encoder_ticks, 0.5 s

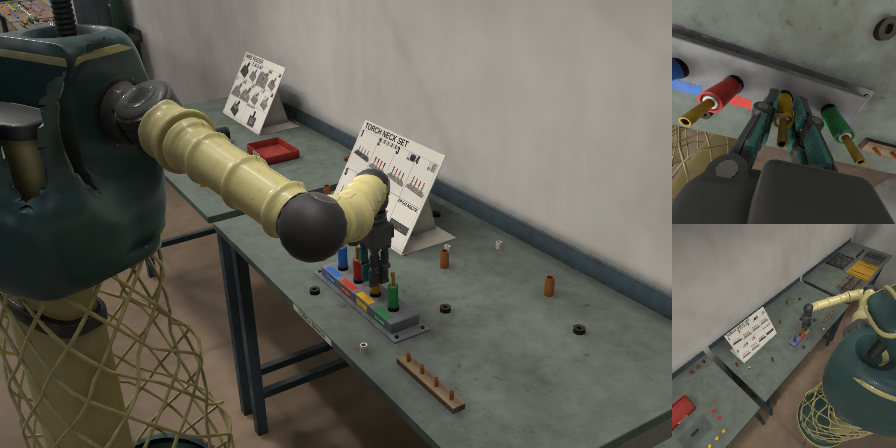R joints 117 107 40 129 68 77 -129, 395 -545 90, 0 0 -100, -40 -92 0, 22. Torso joints 831. Base. Camera -858 -1429 957, 71 56 -43, 60 -80 -5
3383,3269,2505,3510,2827,2924,578,22,831,0,0,2048

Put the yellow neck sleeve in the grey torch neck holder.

3383,3270,2504,3510,2827,2923,578,38,831,0,0,2048
